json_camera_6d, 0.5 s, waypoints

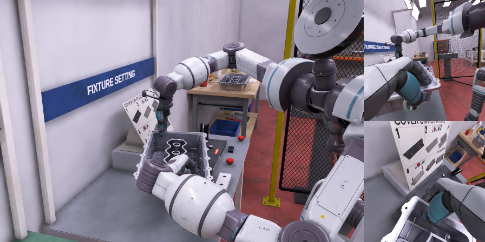R -100 61 1686, -2 100 -2, 2 2 100, 8, tips 22 45 152, 34 75 154, 9 70 154. L 45 214 1203, 51 62 60, -1 69 -72, 15, tips 21 -38 153, 34 -74 154, 9 -71 154. Base. Camera 832, 1 -95 -30
{"right": {"position": [-0.100, 0.061, 1.686], "rotation": [-1.000, -0.021, 0.021, 0.021, 0.018, 1.000], "gripper": 0.008, "thumb": [0.022, 0.045, 0.152], "index": [0.034, 0.075, 0.154], "middle": [0.009, 0.070, 0.154]}, "left": {"position": [0.045, 0.214, 1.203], "rotation": [0.863, -0.359, -0.356, -0.008, 0.695, -0.719], "gripper": 0.015, "thumb": [0.021, -0.038, 0.153], "index": [0.034, -0.074, 0.154], "middle": [0.009, -0.071, 0.154]}, "base": [0.000, 0.000, 0.000]}

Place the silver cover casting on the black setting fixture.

{"right": {"position": [-0.100, 0.057, 1.685], "rotation": [-1.000, -0.022, 0.011, 0.011, 0.005, 1.000], "gripper": 0.000, "thumb": [0.019, 0.066, 0.144], "index": [0.031, 0.060, 0.149], "middle": [0.008, 0.059, 0.148]}, "left": {"position": [0.045, 0.211, 1.202], "rotation": [0.864, -0.362, -0.350, -0.005, 0.688, -0.726], "gripper": 0.000, "thumb": [0.026, -0.066, 0.143], "index": [0.032, -0.063, 0.150], "middle": [0.008, -0.061, 0.149]}, "base": [-0.021, -0.079, -0.071]}
